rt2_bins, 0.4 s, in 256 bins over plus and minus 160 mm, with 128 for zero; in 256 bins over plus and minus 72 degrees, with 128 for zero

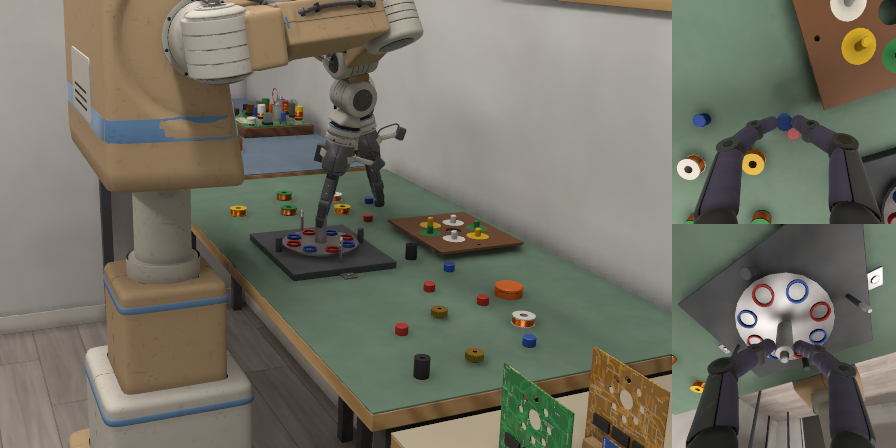R 304 5 72, -18 11 -98, -50 -86 0, 21, tips 0 -19 146, 0 19 146. L 505 173 49, 25 -7 -96, -28 -96 0, 14, tips 0 17 146, 0 -14 146. Base. Camera -310 -1436 543, 39 87 -30, 92 -40 3

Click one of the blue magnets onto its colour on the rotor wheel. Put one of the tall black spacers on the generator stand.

0 127 122 148 128 128 128 187 128 124 128 128 131 128 66 99 142 128 128 123 255 128 127 127 128 128 128 128 128 128
